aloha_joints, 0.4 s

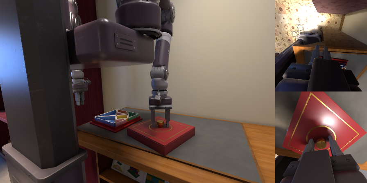R joints -6 47 55 102 0 -24 -23, 247 -169 64, 1 0 -100, 47 -88 0, 52. L joints 48 41 43 112 0 -16 36, 214 357 116, 0 0 -100, 99 -10 0, 16. Torso joints 885. Base. Camera -289 -400 300, 83 53 -15, 54 -84 -4
[0.830, 0.721, 0.744, 1.955, 0.008, -0.283, 0.629, 0.17, -0.102, 0.828, 0.957, 1.777, 0.003, -0.427, -0.395, 0.55, 0.885, 0.000, 0.000, 0.000]

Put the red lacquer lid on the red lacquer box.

[0.829, 0.721, 0.743, 1.954, 0.009, -0.282, 0.629, 0.17, -0.104, 0.834, 0.957, 1.772, 0.005, -0.427, -0.395, 0.12, 0.885, 0.000, 0.000, 0.000]
